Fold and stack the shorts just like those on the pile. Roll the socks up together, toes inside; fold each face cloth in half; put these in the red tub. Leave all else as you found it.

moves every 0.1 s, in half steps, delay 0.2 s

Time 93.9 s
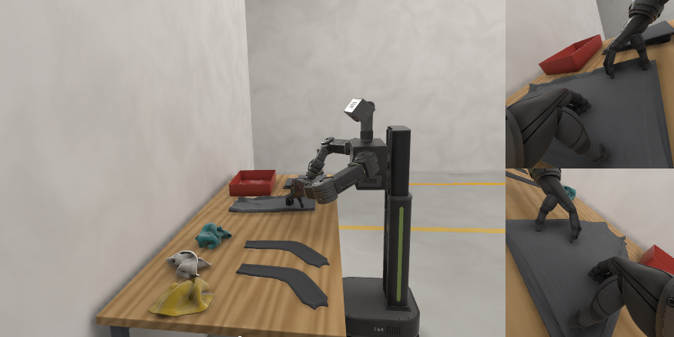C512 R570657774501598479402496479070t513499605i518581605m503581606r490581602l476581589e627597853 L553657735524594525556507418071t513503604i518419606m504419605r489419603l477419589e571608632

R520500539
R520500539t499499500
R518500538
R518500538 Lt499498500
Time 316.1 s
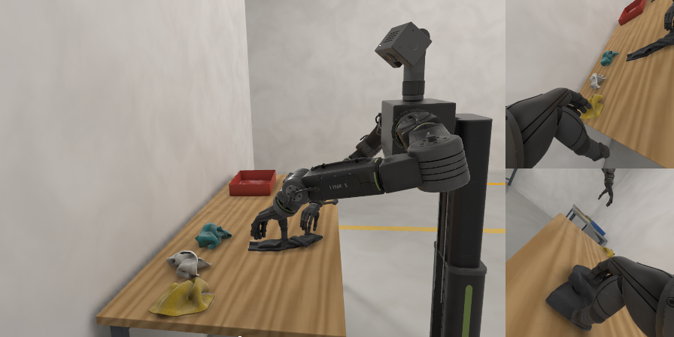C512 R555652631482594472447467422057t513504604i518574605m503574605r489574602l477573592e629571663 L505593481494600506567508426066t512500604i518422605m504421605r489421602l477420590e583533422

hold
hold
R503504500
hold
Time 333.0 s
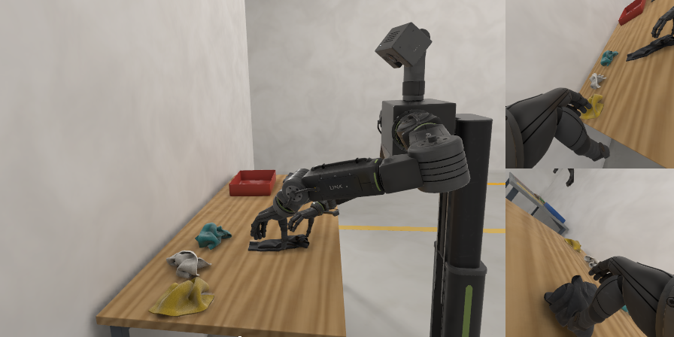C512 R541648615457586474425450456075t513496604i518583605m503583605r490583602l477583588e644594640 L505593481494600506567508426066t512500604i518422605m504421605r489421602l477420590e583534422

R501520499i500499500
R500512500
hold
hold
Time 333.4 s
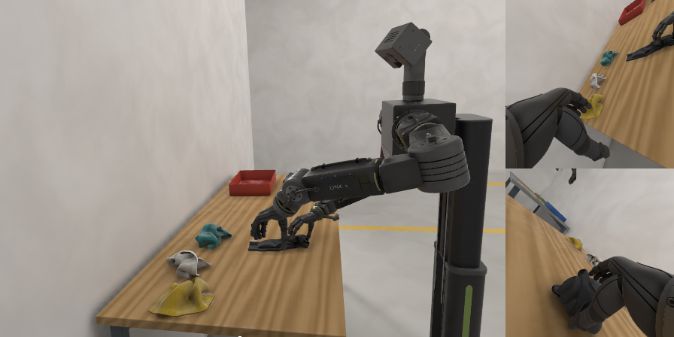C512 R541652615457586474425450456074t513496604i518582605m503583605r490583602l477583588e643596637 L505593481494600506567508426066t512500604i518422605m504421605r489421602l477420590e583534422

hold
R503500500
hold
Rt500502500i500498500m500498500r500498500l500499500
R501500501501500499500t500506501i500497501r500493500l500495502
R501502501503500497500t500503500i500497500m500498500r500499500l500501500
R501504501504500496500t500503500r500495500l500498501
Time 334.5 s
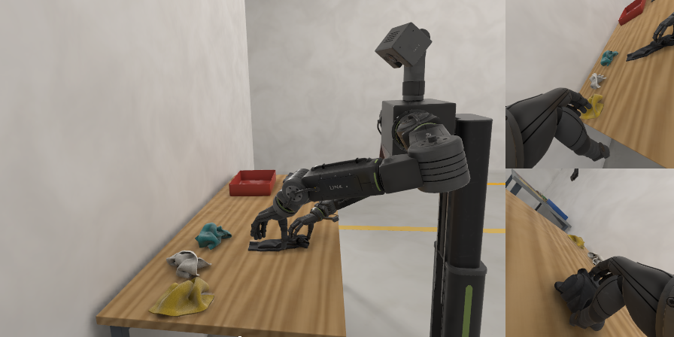C512 R541653615459588476424452455064t513503605i518578605m503580605r490576602l477579590e642595639 L505593481494600506567508426066t512500604i518422605m504421605r489421602l477420590e583534422

R501506501503498494500t500507500i500494500m500495500r500495500l500494501
R501504501m500495500r500494500l500494500
R501502501503500497500t500502500i500497500m500495500r500494500l500495500
Ri500497500m500496500r500495500l500496500
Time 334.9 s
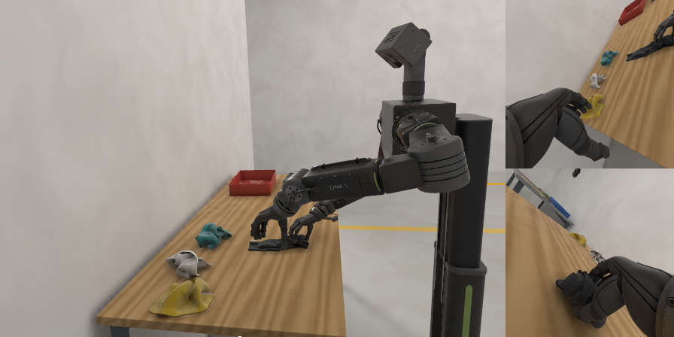C512 R541654615462590477423455454048t513512605i518570605m503575605r490571602l477572592e641594641 L505593481494600506567508426066t512500604i518422605m504421605r489421602l477420590e583534422

Rm500497500r500496500l500497500
Rt499499500i500499500r500499500l500499500
R501500499t499496500i500502500m500501500r500504500l500504500
Rt499494500i500504500r500506500l501505500
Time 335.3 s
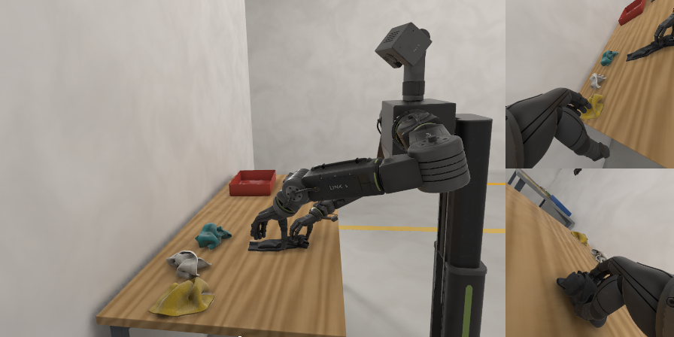C512 R540654615462590478423457454043t513513605i518567605m503570605r490565603l477567592e640593642 L505593481494600506567508426066t512500604i518422605m504421605r489421602l477420590e583534422

Rt500495500r500506500
Rl500503500
Rt500501500i500498500m500498500r500499500l499500500
R501500501t500505500m500499500r500494500l500495500
R501502501t501510499i500495500m500498500
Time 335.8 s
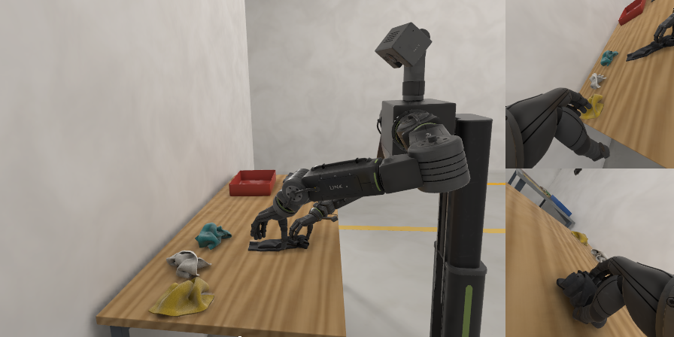C512 R540654615463590478423457454051t513508605i518571606m503571605r490571603l477573592e640593642 L505593481494600506567508426066t512500604i518422605m504421605r489421602l477420590e583534422

Rt501510499i500496500m500498500
Ri500496500m500497500r500496500l500497500
Ri500497500m500496500r500496500l500496500
Rt499501500r500496500
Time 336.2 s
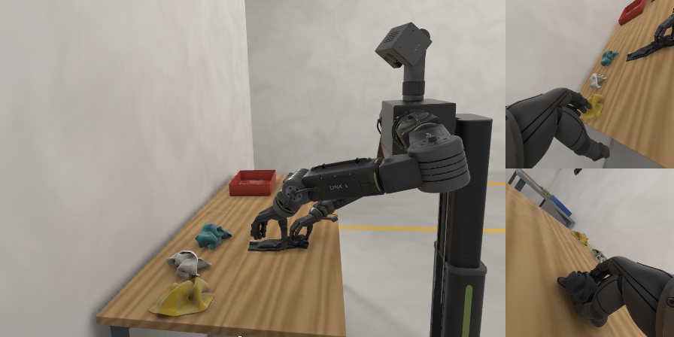C512 R540655615462590478423457454037t513517604i518566606m503568605r490565603l477566592e640594641 L505593481494600506567508426066t512500604i518422605m504421605r489421602l477420590e583534422

R503500500t499499500r500499500l500499500
Rt499496501i500501500m500501500r500502500l500503500
Rt500495501i500502500m500501500r500505500l500505500
Rt500495500
hold
Rt500501500i500498500m500498500r500499500l500499500
R500502500t500507500i500497500m500499500r500494500l500494500
Rt501512499i500495499m500498500
Ri500495499
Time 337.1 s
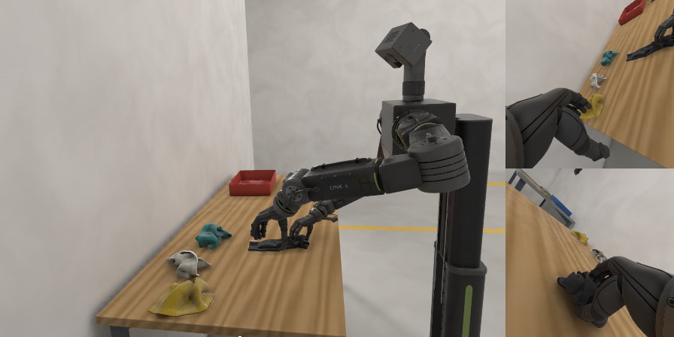C512 R540655615463590478423457454041t513512604i518566606m503566605r490566603l477568592e640594641 L505593481494600506567508426066t512500604i518422605m504421605r489421602l477420590e583534422

R503500500m500497500r500496499l500497500
R503500500t500505499i500497500
Ri500497500m500497500r500497500l500497500
R501502501t500504500i500496500r500498500
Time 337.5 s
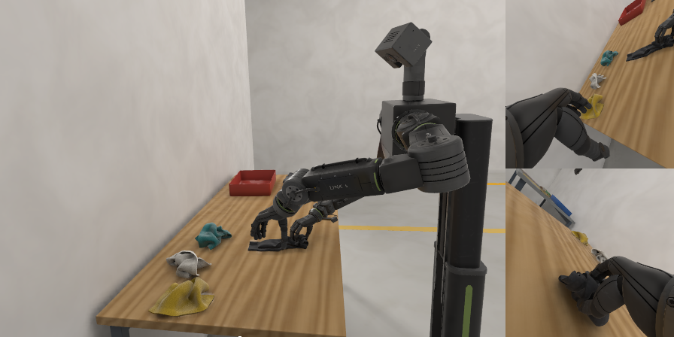C512 R540655615462590478423457454028t513522604i518562605m503563605r490560602l477561592e640594641 L505593481494600506567508426066t512500604i518422605m504421605r489421602l477420590e583534422

Rt500505499m500497499r500497500l500498500
R501502501t500505499i500496499l500498500
Rr500497500l500498500
Rt500501500i500498500m500499500
Rt500500501
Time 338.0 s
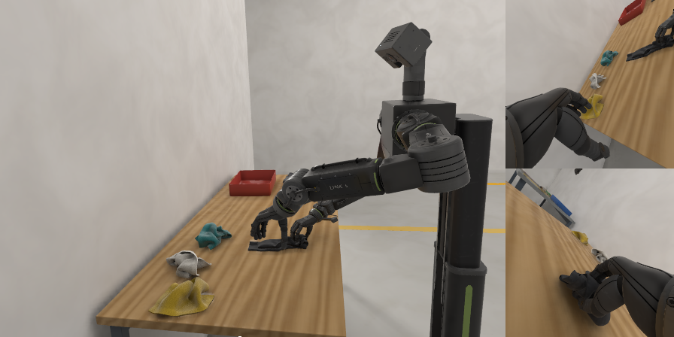C512 R540656615462590478423457454022t513525603i518559605m503560604r490557602l477558592e640594641 L505593481494600506567508426066t512500604i518422605m504421605r489421602l477420590e583534422

R501502499t500503500i500497500m500499501
Rt501506499i499496499m500498500l500499500
Rt501507498i499495499m500497500r500498500l500498500
Rt501507498r500497500
hold
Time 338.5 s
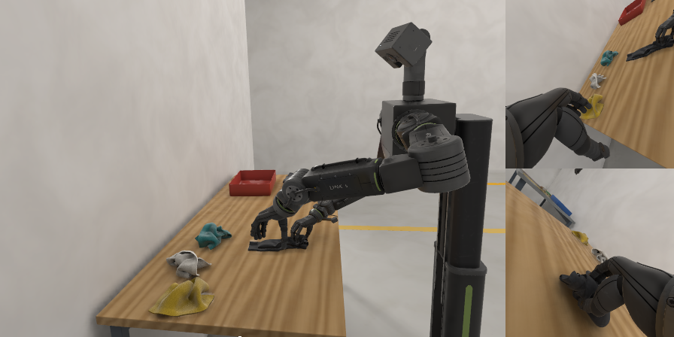C512 R540656615462590478423457454021t513525604i517558605m503559605r490556602l477557592e640594640 L505593481494600506567508426066t512500604i518422605m504421605r489421602l477420590e583534422

hold
Rm500498500l500499500
hold
hold
Ri500496499
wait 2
Re494494508
Re485480531
Re474466548
Re469460555
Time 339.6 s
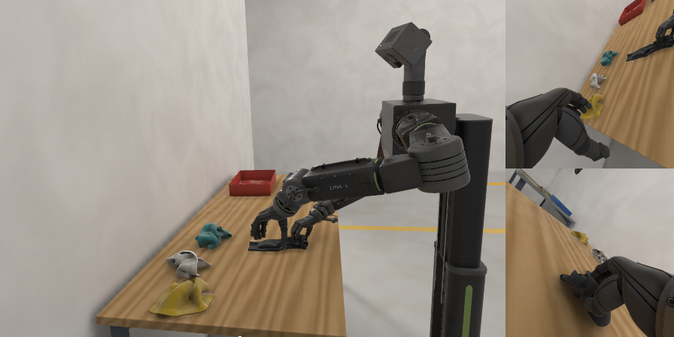C512 R540656615462590478423457454019t513526603i517557605m503558605r490554603l477555592e639593642 L505593481494600506567509426066t512500604i518422605m504421605r489421602l477420590e583533422

Re468460551
Re470466541
Re472470534
Re473474527
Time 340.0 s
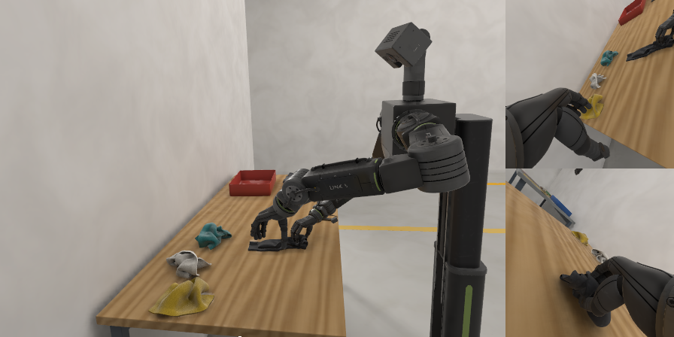C512 R540656615462590478423456454019t513526603i517557605m503558605r490554603l477555592e635587650 L505593481494600506567508426066t512500604i518422605m504421605r489421602l477420590e583534422

Re475476523
Re475478520
hold
R501500501502502496500
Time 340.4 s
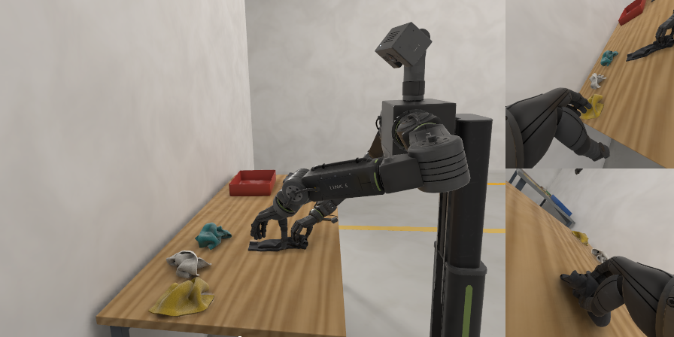C512 R540656615462590478423457454019t513526603i517557605m503558605r490554603l477555592e631583654 L505593481494600506567508426066t512500604i518422605m504421605r489421602l477420590e583533422

R500496500503502492500
R496494498506504486500
R494492497508504482500
R493490495509504478500
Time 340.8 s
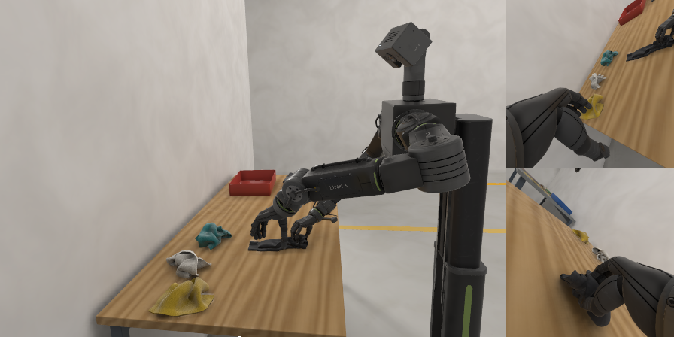C512 R540656615465592480421460454019t513526603i517557605m503558605r490554603l477555592e628580656 L505593481494600506567508426066t512500604i518422605m504421605r489421602l477420590e583533422

R493490498512506475500
R492490497514506474500
R493490498515508472500i500496500e430446521
R492490497514508471500e426448514
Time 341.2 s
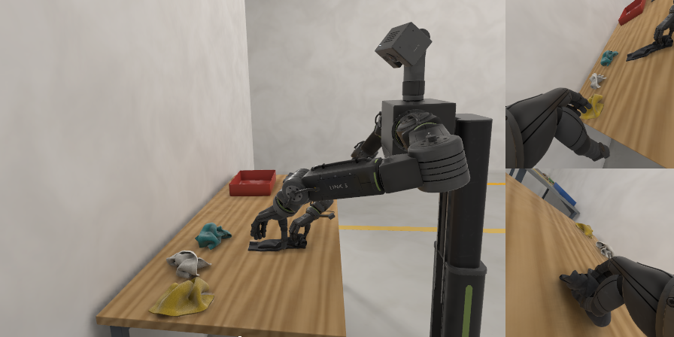C512 R539654614476596486415473454018t513526603i517557605m503557605r490554603l477555592e620573661 L505593481494600506567508426066t512500604i518422605m504421605r489421602l477420590e583533422

R492490497514506471500t500506499l500499500e426450508
R492492497514506471500i500496499m500498499r500498500
R492492497514506471500i500496499
R490492498514508471500l500499500
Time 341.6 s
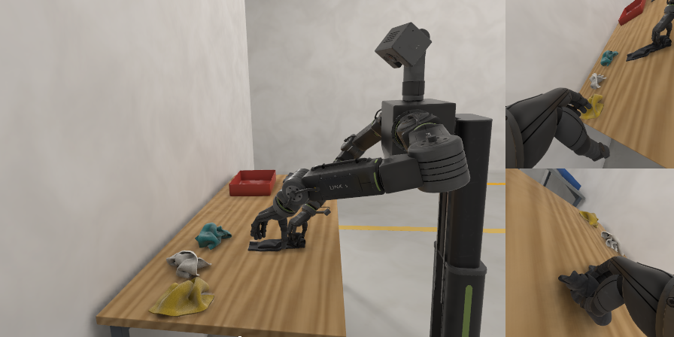C512 R538653614491599495411489456017t512527604i517556605m503557605r490554603l477554592e609566662 L505593481494600506567508426066t512500604i518422605m504421605r489421602l477420590e583534422

R490492498514508471500i500496499
R489492497513508469500t501507498
R489494497513508469500r500498499
R487494498513508469500
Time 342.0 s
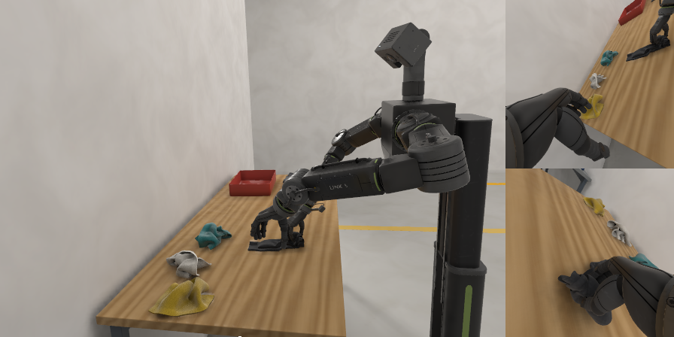C512 R536652613507600502409507460017t512527604i518555605m503556604r490553603l477553592e599560661 L505593481494600506567508426066t512500604i518422605m504421605r489421602l477420590e583534422

R486494497511508471500
R486494497511508471500r500499500
R487496495511508471500
R486496497511508471500
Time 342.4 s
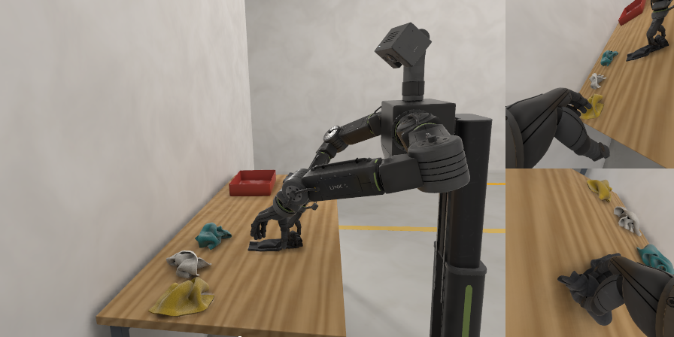C512 R535652613523597507409524465016t512527604i518555605m503556604r490552602l477553592e589556657 L505593481494600506567508426066t512500604i518422605m504421605r489421602l477420590e583533422

R486498497511508471500
R487498498511508471500
R489498500511508471500m500499500
R489500500510508469500
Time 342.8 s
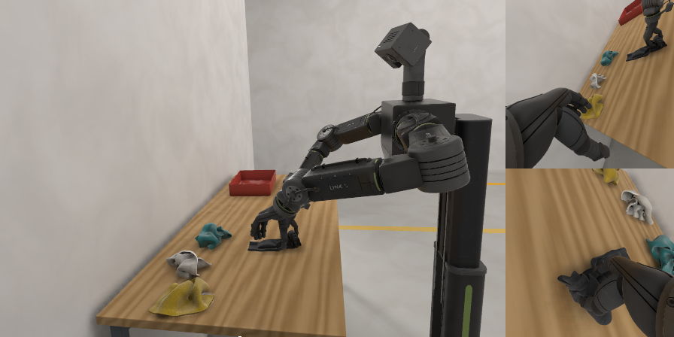C512 R533651613538592512413540471016t512527604i518555605m503556604r490552602l477553592e581554652 L505593481494600506567508426066t512500604i518422605m504421605r489421602l477420590e583533422

R489500500508508471500
R489502500508508471500
R490502498508508471500m500499500
R490502498507508469500
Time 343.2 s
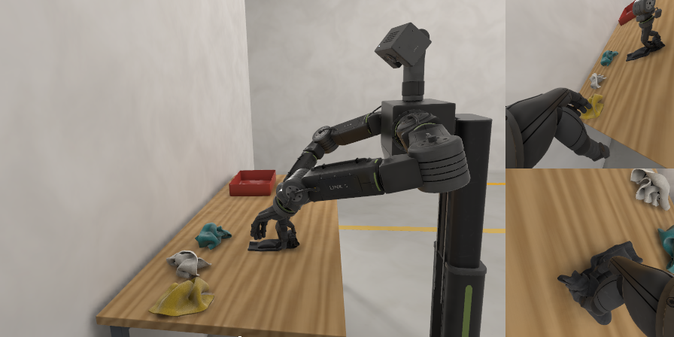C512 R531651613553583514420555477016t512527604i518555605m503556604r490552602l477553592e576555645 L505593481494600506567508426066t512500604i518422605m504421605r489421602l477420590e583533422

R490502498507508469500
R490502501507506469500
R490502501507506469500
R490504501507506469500
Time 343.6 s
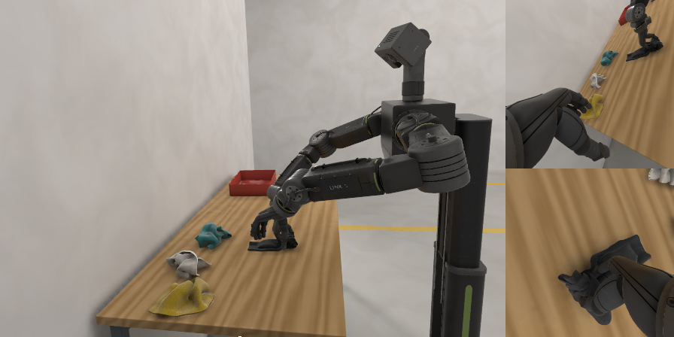C512 R530651613567573515429569483016t512527604i518555605m503555604r490552602l477553592e571559637 L505593481494600506567508426066t512500604i518422605m504421605r489421602l477420590e583533422

R490504501507508472500
R493504501507506475500
R494504500505506479500
R500504500505504482500
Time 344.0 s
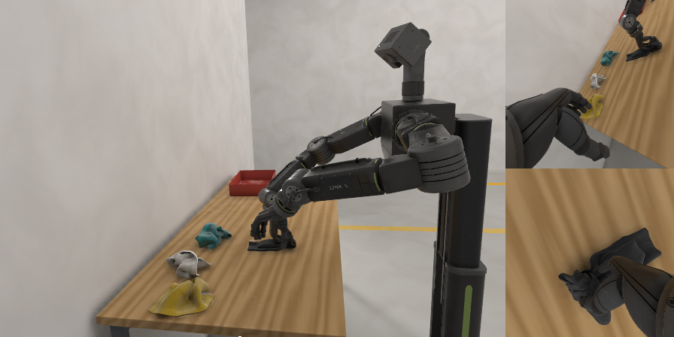C512 R528652613578560514441580488015t512527604i518555605m503555604r490552602l477553592e567564625 L505593481494600506567508426066t512500604i518422605m504421605r489421602l477420590e583533422

Rl500499500
R503498500502502493500
hold
R504498502
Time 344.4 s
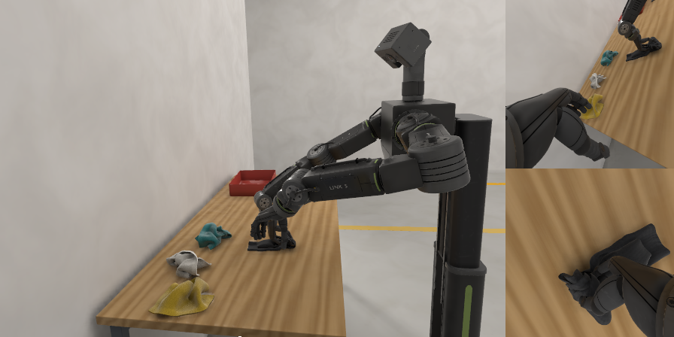C512 R527652613583554514447584490015t512527604i518555605m503555604r490552602l477553592e565568613 L505593481494600506567508426066t512500604i518422605m504421605r489421602l477420590e583533422

hold
hold
hold
R500498503501500507500t501506499l500501500
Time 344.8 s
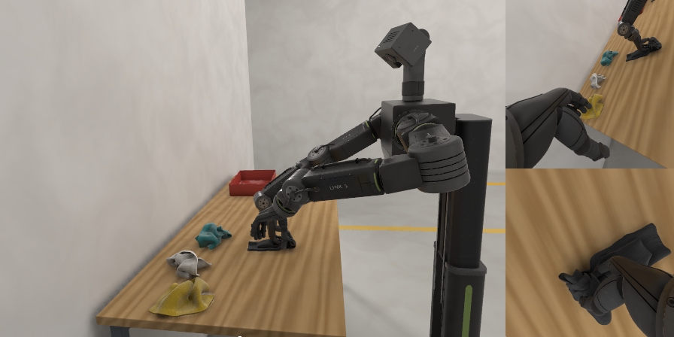C512 R527652613584553514448585491015t512527604i518555605m503555604r490552602l477552592e565569611 L505593481494600506567508426066t512500604i518422605m504421605r489421602l477420590e583533422

R500496503499500514500t501501500i500499500m500501500r500502500l500504500e499470561
R498496504498502521500t500495501i500503501m500503501r500506500l500507500
R500496503496504522500t500494501r500506500l500507500
R500496503496504522500t500493500i500505500m500504500r500506500l500506500
R496494501496504522500i500502500m500501500r500503500l500502500
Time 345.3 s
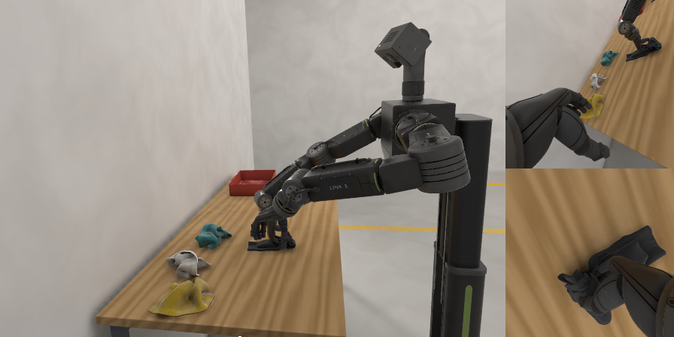C512 R526652613580559514442581491020t513524604i518556605m503557605r490555602l477557592e566564621 L505593481494600506567509426066t512500604i518422605m504421605r489421602l477420590e583533422

R496494501496502522500t500496500i500502500m500502500r500503500l500502500
R496494501496502522500t500497500i500501500m500502500l500502500
R496496501496502522500i500501500
R494494503496504522500i500502500m500502500r500502500l500503500
